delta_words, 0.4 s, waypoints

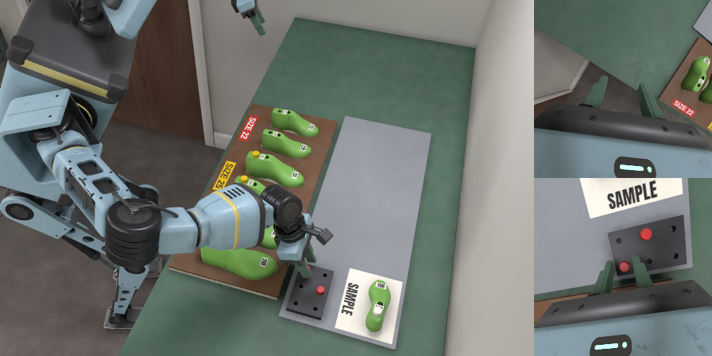R 95 1057 677, 33 94 -10, -30 0 -95, 32. L -19 911 1445, 42 91 2, 4 0 -100, 53. Base. Camera 1099, 0 74 67, 100 0 0

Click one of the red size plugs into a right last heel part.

R down 5 tipright 1 close 32 L right 0 B500500500
